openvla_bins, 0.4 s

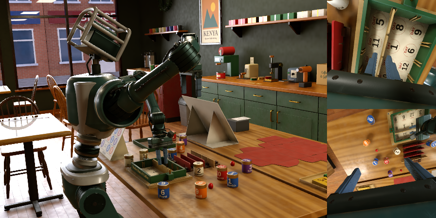R 114 -69 1532, 4 98 18, -44 -14 89, 110. L -3 253 1772, 12 99 2, -89 12 -44, 22. Base. Camera 621, -4 -98 -18

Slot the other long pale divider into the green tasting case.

128 128 128 128 128 128 255 172 98 152 137 127 133 51 128 128 128
